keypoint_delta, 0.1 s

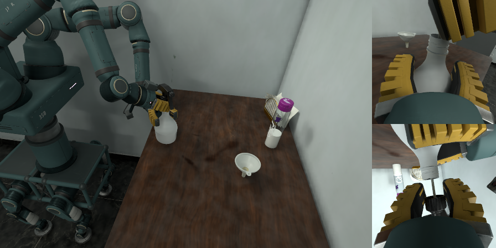R -62 470 689, 72 53 45, -52 -1 85, 30. L -57 542 688, 55 -5 -83, -83 1 -56, 56. Camera 642, 2 64 77, 100 -4 0

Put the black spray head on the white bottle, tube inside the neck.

R501508499484501525515501476 L500506500507501504493503495
